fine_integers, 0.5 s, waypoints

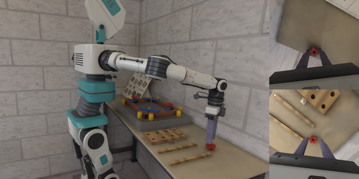R 366 -633 52, 0 0 -100, 94 34 0, 52. L 315 417 21, -1 0 -100, 39 -92 0, 41. Base. Camera -353 -1058 424, 54 82 -19, 84 -54 3
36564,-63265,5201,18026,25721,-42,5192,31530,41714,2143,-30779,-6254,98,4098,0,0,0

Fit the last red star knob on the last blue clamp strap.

36560,-63270,5187,18019,25710,-34,5192,32333,39893,12250,-30669,-6926,28,3121,0,-1,-4
